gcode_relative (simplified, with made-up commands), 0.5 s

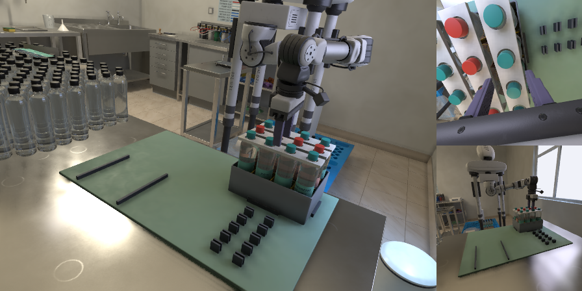R 608 292 224, -10 0 -99, 99 1 -10, 52. Base. Camera 1297 517 513, -77 -47 -43, -56 82 11

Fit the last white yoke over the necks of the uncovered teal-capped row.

G91 G1 X-24.3 Y-19.1 Z77.1 A0.0 B-0.2 C0.0 S92.2
